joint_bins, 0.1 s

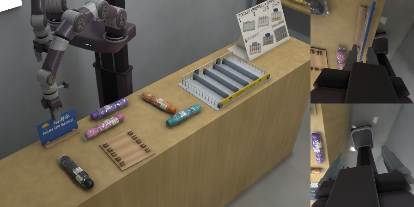R joints -28 13 20 116 0 31 28, 348 -39 1209, 0 0 -100, 0 -100 0, 94. L joints -3 53 22 61 -1 45 -19, 562 162 1090, -1 1 -100, -38 -92 0, 26. Torso joints 956. Base. Camera 1540 1216 2277, -68 -37 -63, -47 88 -1

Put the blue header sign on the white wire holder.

128 128 128 128 128 128 128 255 128 129 128 128 128 127 128 71 128 128 128 128
